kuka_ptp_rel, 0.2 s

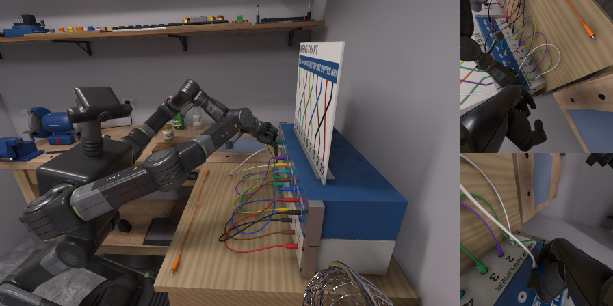R joints 121 -12 -85 40 87 -49 -59, 714 181 144, 81 -6 -59, -5 99 -16, 1, tips 20 35 107, 18 56 108, 7 45 63, -10 43 56, -22 42 51. L joints 151 68 -98 116 82 -81 -33, 509 348 196, 56 61 -56, -55 78 31, 12, tips 18 -28 107, 18 -66 108, 6 -44 74, -10 -40 66, -21 -39 60. Torso joints 136. Base. Camera 612 -694 513, -9 91 -41, 100 8 -4

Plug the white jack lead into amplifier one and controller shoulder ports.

R: PTP_REL {A1 0.16, A2 0.04, A3 -0.07, A4 0.42, A5 -0.17, A6 -0.07, A7 0.54}
R: GRIP(0.0)
L: GRIP(12.4)
